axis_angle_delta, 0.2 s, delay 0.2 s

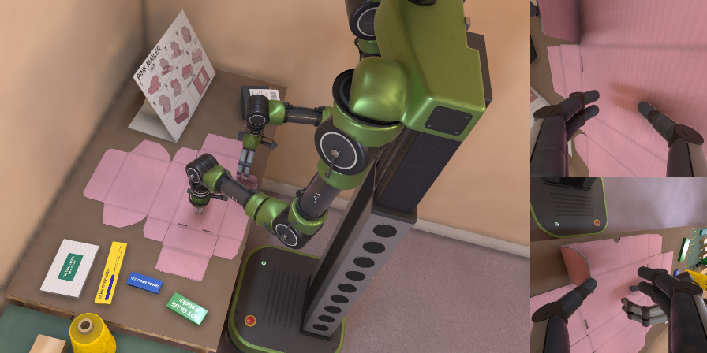R 304 -107 111, 1 56 -83, 0 83 56, 57, tips 0 -40 146, 12 34 147, -12 34 147. L 411 -28 38, 0 -56 -83, 1 83 -56, 53, tips 0 35 146, 12 -35 146, -12 -35 146. Base. Camera 213 877 1372, 1 -62 -79, -97 -20 14

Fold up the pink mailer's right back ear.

right position: 5.3 -4.8 0.5; rotation: -1.00 0.01 0.01 4.3; gripper: 5.4; thumb: 0.0 0.3 -0.1; index: 0.0 0.0 0.1; middle: 0.0 0.0 0.1
left position: -0.2 0.0 -1.0; rotation: -0.94 0.31 -0.16 0.8; gripper: 7.8; thumb: 0.0 2.5 0.0; index: 0.0 0.0 0.0; middle: 0.0 0.0 0.0
base: 0.0 0.0 0.0
